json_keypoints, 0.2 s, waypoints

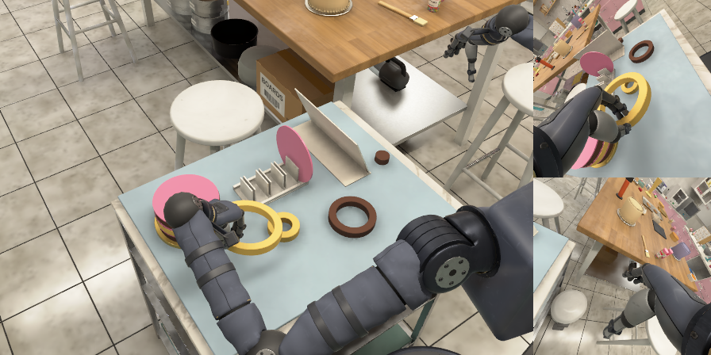R 660 -230 262, 0 0 -100, 100 0 0, 96, tips 15 -12 123, 21 106 124, 4 106 125, -13 107 122, -28 104 102. L 369 510 152, 0 0 -100, -57 82 0, 10, tips 15 -34 124, 24 -59 125, 7 -60 126, -10 -41 58, -21 -40 53. Base. Camera -323 652 1128, 64 -21 -74, -31 -95 0
{"right": {"points": [660.3, -229.9, 382.2, 602.3, -229.9, 262.2, 718.3, -229.9, 262.3], "thumb": [15.0, -12.0, 123.1], "index": [21.1, 105.6, 124.2], "middle": [4.0, 106.3, 125.3], "ring": [-12.5, 106.7, 121.6], "little": [-28.1, 104.4, 102.2]}, "left": {"points": [369.2, 510.3, 271.9, 360.0, 522.7, 151.9, 377.5, 497.7, 151.9], "thumb": [15.3, -33.9, 124.3], "index": [23.7, -59.2, 125.4], "middle": [6.9, -59.5, 126.2], "ring": [-9.8, -41.1, 57.9], "little": [-21.3, -40.3, 52.7]}, "base": [0.0, 0.0, 0.000]}

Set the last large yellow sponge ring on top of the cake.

{"right": {"points": [660.2, -230.2, 382.2, 602.2, -230.2, 262.2, 718.2, -230.2, 262.2], "thumb": [14.9, -12.0, 123.1]}, "left": {"points": [410.4, 542.4, 285.7, 403.1, 549.6, 165.7, 416.6, 534.8, 165.7], "thumb": [16.8, -48.3, 119.7], "index": [22.0, -52.1, 122.9], "middle": [6.2, -49.9, 122.0], "ring": [-9.8, -42.1, 55.8], "little": [-21.3, -41.3, 51.7]}, "base": [0.0, 0.2, 0.000]}
